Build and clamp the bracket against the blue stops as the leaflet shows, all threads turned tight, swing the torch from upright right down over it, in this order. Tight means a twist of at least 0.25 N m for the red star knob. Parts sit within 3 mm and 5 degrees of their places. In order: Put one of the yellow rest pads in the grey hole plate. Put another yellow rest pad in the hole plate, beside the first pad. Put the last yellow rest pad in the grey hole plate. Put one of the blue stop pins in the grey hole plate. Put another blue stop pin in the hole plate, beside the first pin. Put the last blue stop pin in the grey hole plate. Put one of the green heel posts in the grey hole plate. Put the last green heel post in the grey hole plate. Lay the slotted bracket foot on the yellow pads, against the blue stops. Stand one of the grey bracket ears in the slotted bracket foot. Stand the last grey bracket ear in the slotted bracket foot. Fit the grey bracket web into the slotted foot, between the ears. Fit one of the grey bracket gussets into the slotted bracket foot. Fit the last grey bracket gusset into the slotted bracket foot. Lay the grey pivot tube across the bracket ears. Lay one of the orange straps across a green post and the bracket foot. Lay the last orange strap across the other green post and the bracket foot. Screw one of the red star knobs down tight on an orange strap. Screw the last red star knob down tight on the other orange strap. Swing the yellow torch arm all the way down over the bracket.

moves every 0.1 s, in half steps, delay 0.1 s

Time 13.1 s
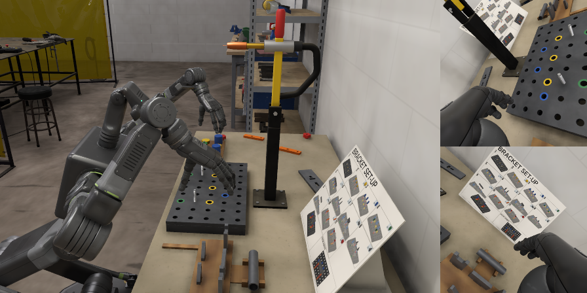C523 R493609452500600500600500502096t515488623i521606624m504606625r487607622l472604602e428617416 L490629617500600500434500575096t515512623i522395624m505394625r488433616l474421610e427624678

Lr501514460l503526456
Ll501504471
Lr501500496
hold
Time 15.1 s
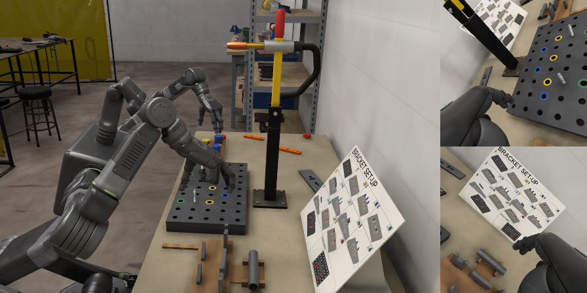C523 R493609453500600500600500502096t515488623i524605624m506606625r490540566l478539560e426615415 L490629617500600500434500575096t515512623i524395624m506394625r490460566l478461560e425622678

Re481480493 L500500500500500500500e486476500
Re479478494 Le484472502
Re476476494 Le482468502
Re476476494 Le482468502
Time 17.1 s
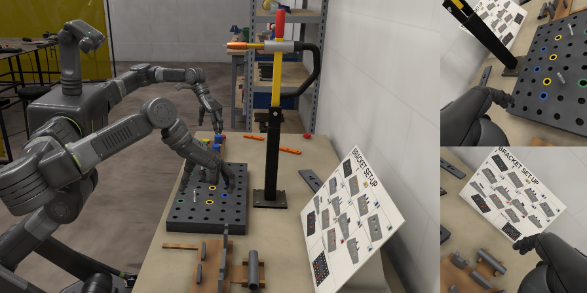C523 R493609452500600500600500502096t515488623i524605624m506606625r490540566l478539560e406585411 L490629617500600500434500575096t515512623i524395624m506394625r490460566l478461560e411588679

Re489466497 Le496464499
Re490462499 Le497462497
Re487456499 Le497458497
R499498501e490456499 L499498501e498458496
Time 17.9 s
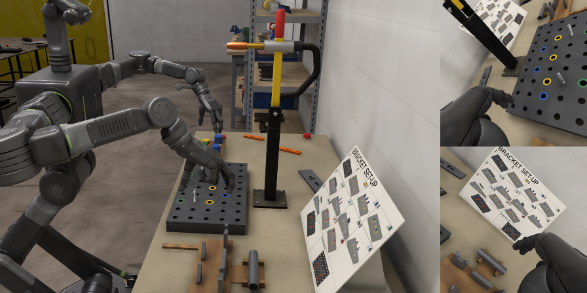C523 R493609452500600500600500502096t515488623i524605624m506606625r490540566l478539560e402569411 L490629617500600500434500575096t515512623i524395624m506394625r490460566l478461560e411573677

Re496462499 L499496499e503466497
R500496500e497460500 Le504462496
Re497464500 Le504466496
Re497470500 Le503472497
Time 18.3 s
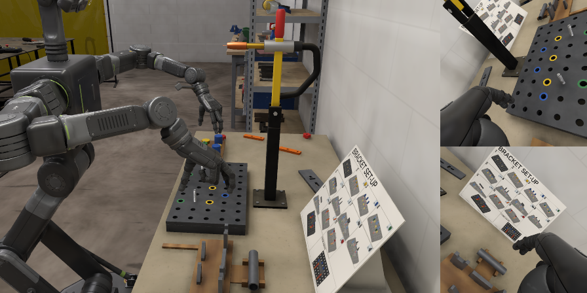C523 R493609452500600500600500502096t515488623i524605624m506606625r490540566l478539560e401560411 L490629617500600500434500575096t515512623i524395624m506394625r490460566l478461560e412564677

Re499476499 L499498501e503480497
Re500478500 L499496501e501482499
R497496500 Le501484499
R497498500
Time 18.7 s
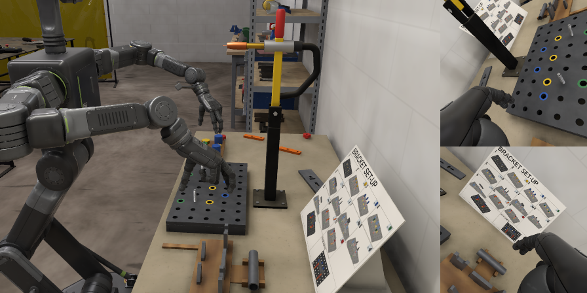C523 R493609452500600500600500502096t515488623i524605624m506606625r490540566l478539560e401557411 L490629617500600500434500575096t515512623i524395624m506394625r490460566l478461560e412562676

Re500488500 Le501490499
hold
hold
hold
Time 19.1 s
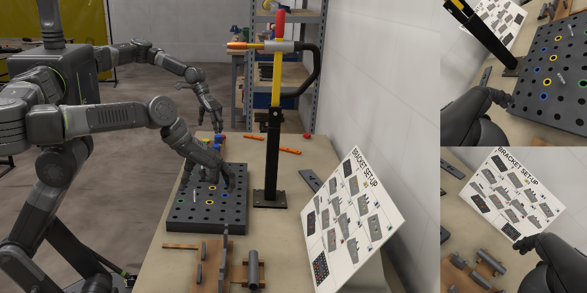C523 R493609452500600500600500502096t515488623i524605624m506606625r490540566l478539560e401555411 L490629617500600500434500575096t515512623i524395624m506394625r490460566l478461560e412560676

hold
hold
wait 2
B500503496
B500513483
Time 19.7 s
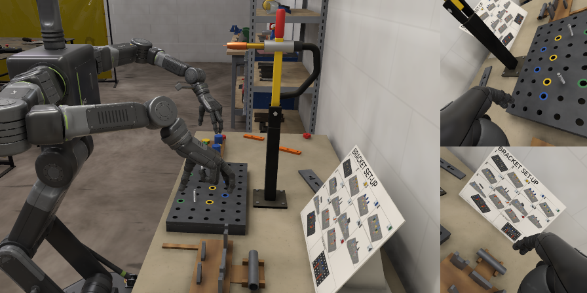C523 R493609452500600500600500502096t515488623i524605624m506606625r490540566l478539560e401555411 L490629617500600500434500575096t515512623i524395624m506394625r490460566l478461560e412560676

B500528464
B500540447
B500549437
B500552433
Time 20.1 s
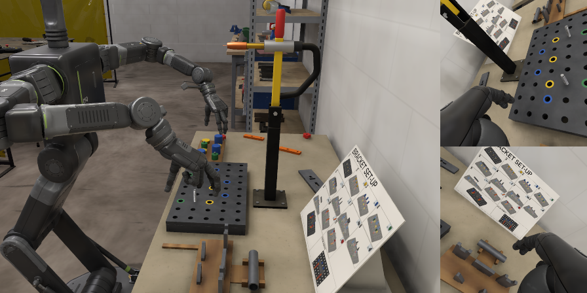C523 R482609451500600500600500491096t515488623i524605624m506606625r490540566l478539560e390554419 L497629616500600501443500582096t515512623i524395624m506394625r490460566l478461560e423560682

B500549437
B500540447
B500527463
B500513482
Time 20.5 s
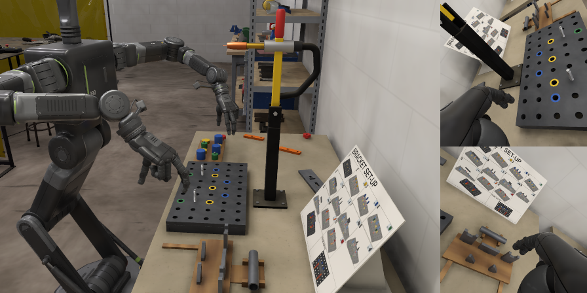C523 R465608456500600499597500474096t515488623i524605624m506606625r490540566l478539560e367555438 L507629615500600500457500590096t515512623i524395624m506394625r490460566l478461560e447560691

hold
hold
hold
hold
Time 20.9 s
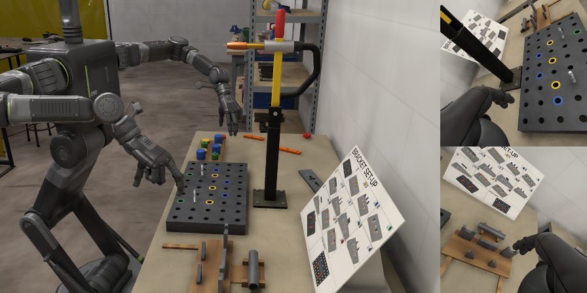C523 R463609454500600500596500472096t515488623i524605624m506606625r490540566l478539560e363555442 L509629612500600501459500591096t515512623i524395624m506394625r490460566l478461560e452560692

hold
hold
hold
hold
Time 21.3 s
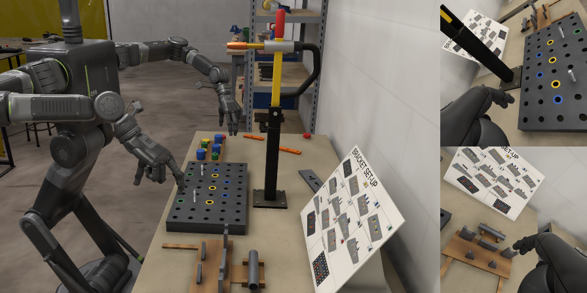C523 R463609455500600500596500473096t515488623i524605624m506606625r490540566l478539560e363555442 L509629614500600500459500591096t515512623i524395624m506394625r490460566l478461560e451560692

hold
L495502506500506500500t500495501i500508501m500505500
L488508513500514500500t500490501i500514501m500511500
L479518525500526500500t500489501i500514501m500512500
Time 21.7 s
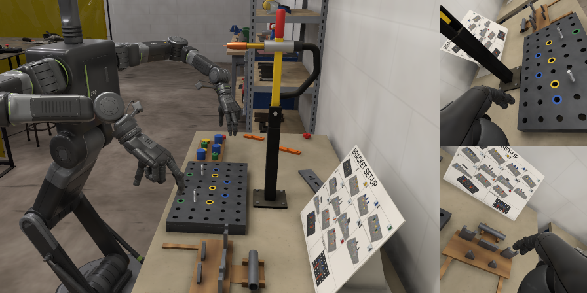C523 R463609454500600500596500473096t515488623i524605624m506606625r490540566l478539560e363555442 L508629614500600500461500592096t515510624i524399625m506396625r490460566l478461560e451560692

L471524531500534500500t500487500i500511500m500512500
L466528536500542500500t500488500i500511500m500512500
L463532539500546500500t500487500i500509500m500512500
L462534544500548500500t500493500i500504500m500505500
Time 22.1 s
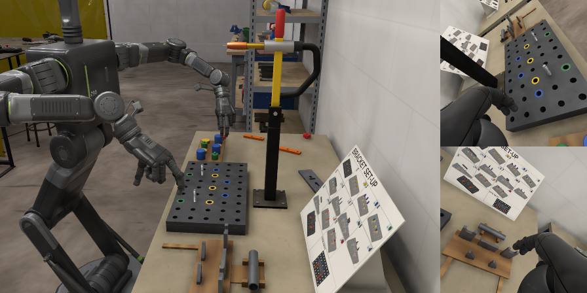C523 R463609455500600500596500473096t515488623i524605624m506606625r490540566l478539560e363555442 L502635620500600500487500599062t515492624i524417626m506414625r490460566l478461560e448563695

L460534542500548500500t500495500i500502500m500505500
L460532542499548501500t500497500i500502500m500502500r500500499
L460532542499550501500t500489499i499507499m500506499r500500497l501499498
L462534544500550500500t500498500i500501500m500501500r499500500l501500500
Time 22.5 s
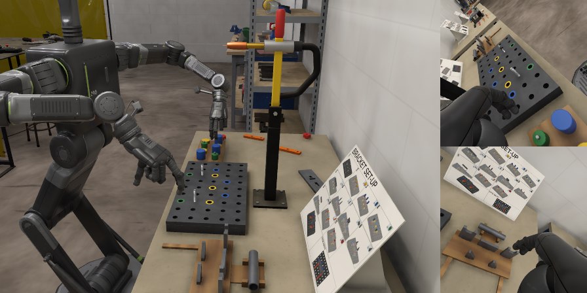C523 R463609455500600500596500473096t515488623i524605624m506606625r490540566l478539560e363555442 L495641627500600500515500599054t515487624i524419626m506418625r490460566l478461560e446565696

L462534541500548500500t500501500i500499500e501504499
L462534541501548501500l500500501
L462532541500548500500
L464530538500544500500
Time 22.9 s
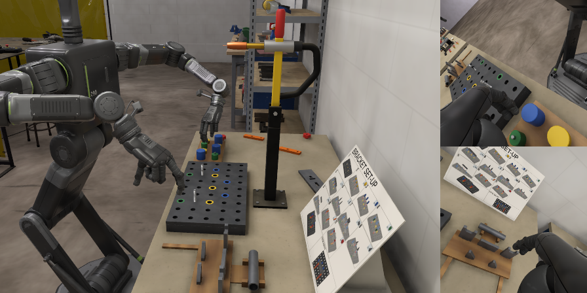C523 R463609455500600500596500472096t515488623i524605624m506606625r490540566l478539560e363555442 L488647635500600500545500589052t515486624i524420625m506419625r490460566l479461560e446566696

L467528535500540500500
L477522528501530501500
L484514520501522501500
L490506510501512501500
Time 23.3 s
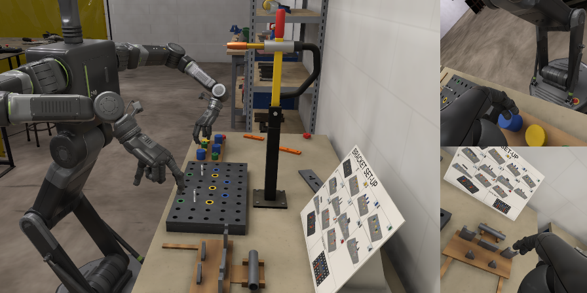C523 R463609455500600500596500473096t515488623i524605624m506606625r490540566l478539560e363555442 L483652641500600500565500576052t515487624i524420625m506419625r490460566l479461560e446568695

hold
hold
hold
L500522500
L500544500500500497500
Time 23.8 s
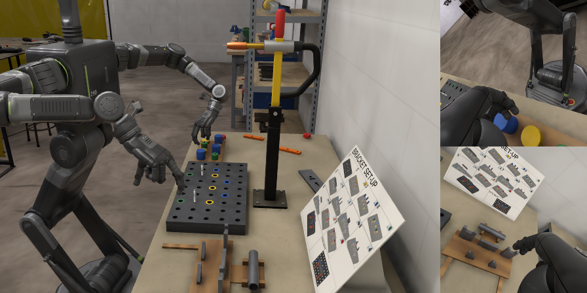C523 R463609455500600500596500473096t515488623i524605624m506606625r490540566l478539560e363555442 L482653642500600500568500574052t515487624i524420625m506419625r490460566l479461560e446569695

L500558500
L501550501
L501532501
L499512501500500500500
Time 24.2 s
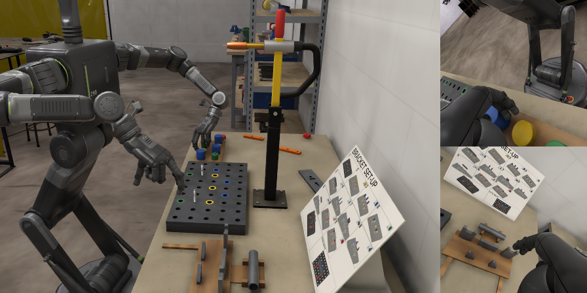C523 R463609455500600500596500473096t515488623i524605624m506606625r490540566l478539560e363555442 L482662642500600500568500574052t515487624i524420625m506419625r490460566l479461560e448572693

hold
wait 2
L500500500
hold
L500502500
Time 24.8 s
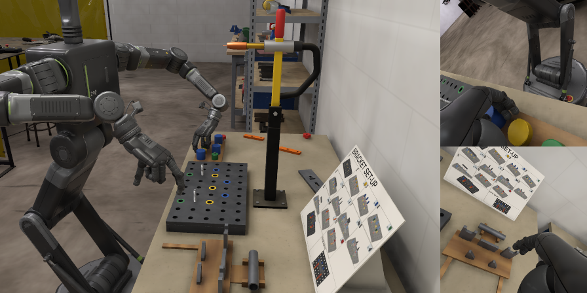C523 R463609455500600500596500473096t515488623i524605624m506606625r490540566l478539560e363555442 L482664642500600500568500574052t515487624i524420625m506419625r490460566l479461560e449573692

L497504500
L497504500
L499504499
L500502500
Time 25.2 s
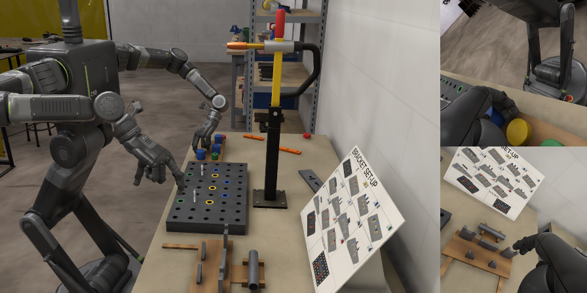C523 R463609455500600500596500473096t515488623i524605624m506606625r490540566l478539560e363555442 L482665642500600500568500574052t515487624i524420625m506419625r490460566l479461560e449573692

L500504500
L500504500
L500504500e508494494
L500498500e500500500
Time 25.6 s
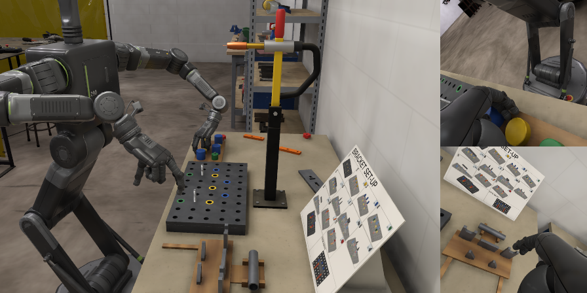C523 R463609455500600500596500473096t515488623i524605624m506606625r490540566l478539560e363555442 L482666642500600500568500574052t515487624i524420625m506419625r490460566l479461560e449574692

hold
hold
hold
hold
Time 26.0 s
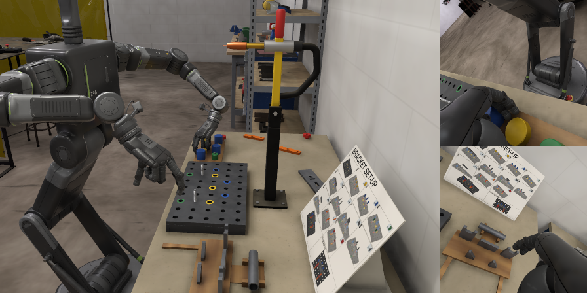C523 R463609455500600500596500473096t515488623i524605624m506606625r490540566l478539560e363555442 L482666642500600500568500574052t515486624i524420625m506419625r490460566l479461560e449574692

hold
Lt500499500i500501500m500501500
L499498501t500498500
L499496501t500494500i500503500m500503500r500500499l500500499
Lt501488499i500505499m500505499r500500497l500500497
Lt501483497i499509499m500508498l501500497
Lt500499500i500504500m501504500r500500501l501500501
Lt499505501i500504501m501503501
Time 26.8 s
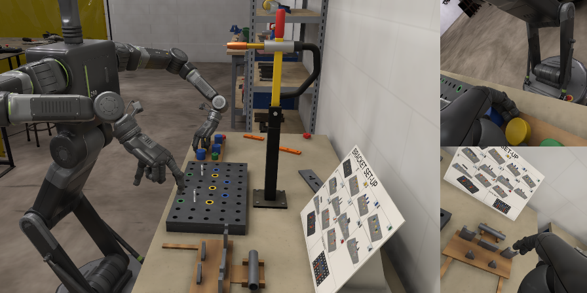C523 R463609455500600500596500473096t515488623i524605624m506606625r490540566l478539560e363555442 L482665642500600500568500574037t516477624i523425625m506424624r490460564l478461558e449574692

Lt499500501i500500501m500500501l500500502
Lt500491499i500503499m500503499r500500498l500500499
Lt501484496i499505498m499505498l500500497
Lt501482496i499509498m500508498r500500497l501500497
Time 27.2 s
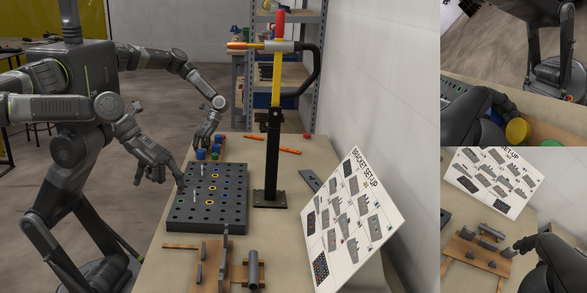C523 R463609455500600500596500473096t515488623i524605624m506606625r490540566l478539560e363555442 L482665642500600500568500574036t515478624i523427626m506426625r490460566l479461559e449574692

Lt501484496m500508498r500500497l501499497
L499494499t501485497r500500497
L500476500l501500498
L500450497r500500497l500500498
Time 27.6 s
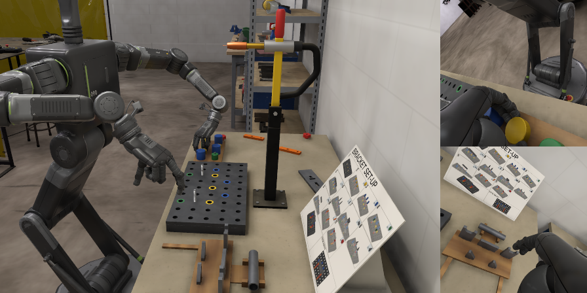C523 R463609455500600500596500473096t515488623i524605624m506606625r490540566l478539560e363555442 L482665642500600500568500574033t515476624i523428625m506427625r490460561l479460555e449573692

L501416490499498501500l500500498
L499392477499496501500
L504388446500494500500r500499498l500499498
L506404415500492500500e521474487
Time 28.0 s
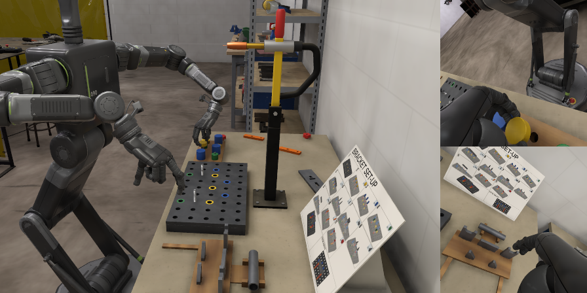C523 R463609455500600500596500473096t515488623i524605624m506606625r490540566l478539560e363555442 L482649639500600500566500575033t515476624i523428625m506427625r490460559l479460553e446568696

L509434385501490501500
L512462371501486501500r500499499l500499499
L510482361500486500500
L512490360499486499500
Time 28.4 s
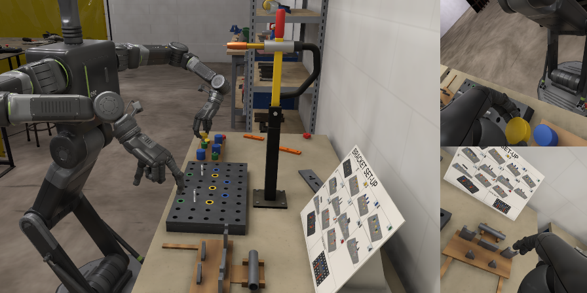C523 R463609455500600500596500472096t515488623i524605624m506606625r490540566l478539560e363555442 L484639621500600501562500578033t515476624i523428625m506427625r490459557l478459552e453566690

L509496360497486500500r500499499e563508419
L510500361497486500500
L510504361499486499500
L512510360499486499500
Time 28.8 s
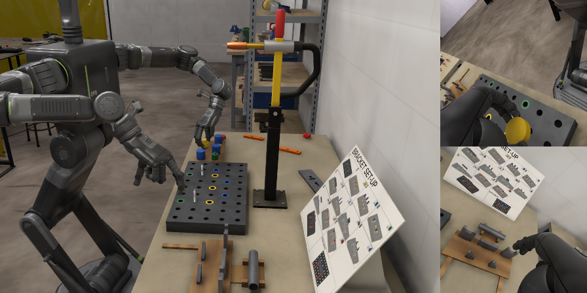C523 R463609455500600500596500473096t515488623i524605624m506606625r490540566l478539560e363555442 L487638595499600500555500584033t515476624i523428625m506427625r490458556l478458551e465568676

L510514361499486499500e545512394
L510518361499486499500e539512386
L510520364499486499500e531512383
L512522362499486499500e522522375
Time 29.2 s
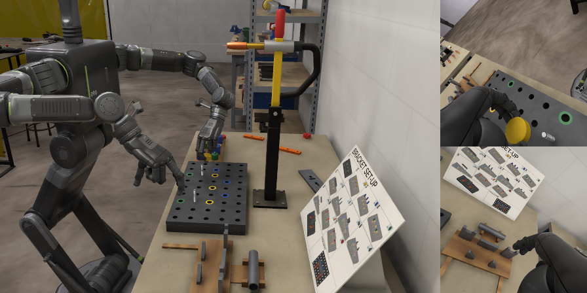C523 R463609454500600500596500472096t515488623i524605624m506606625r490540566l478539560e363555442 L489641568499600500547500588033t515476624i523428625m506427625r490458556l478458551e474571656

L512526365499486499500e512522374
L510528367499486499500e502526370
L509528374500486497500e492526374
L508528389500488497500e484528383
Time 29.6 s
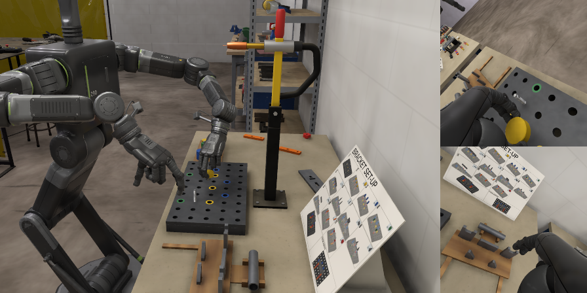C523 R463609454500600500596500472096t515488623i524605624m506606625r490540566l478539560e363555442 L492646542499600500539500592033t515476624i523428625m506427625r490458556l478458551e477575632

L508534425e479528417
L505540463499494499500e483528448
L504532493
hold
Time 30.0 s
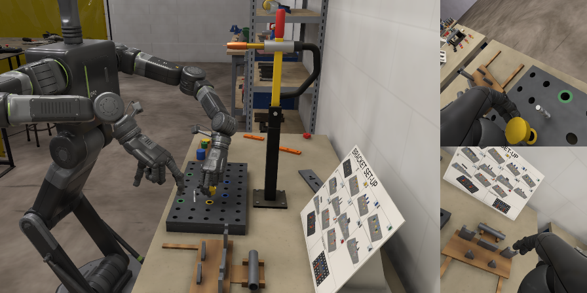C523 R463609454500600500596500472096t515488623i524605624m506606625r490540566l478539560e363555442 L493653525499600501533500594033t515476624i523428625m506427625r490458556l478458551e474581614

hold
hold
hold
L497498503
